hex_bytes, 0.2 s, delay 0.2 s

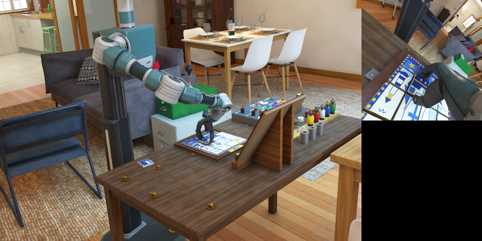R 68 789 1878, 0 100 0, -70 1 72, 50, tips 16 13 124, 24 79 125, 7 78 125, -10 43 56, -22 42 51. Base. Camera 1605, -2 34 94, 100 7 0

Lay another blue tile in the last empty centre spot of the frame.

7FF7FE8107FE8007F071E7FE7CF8027FF815802800815801800800800800800800800800800
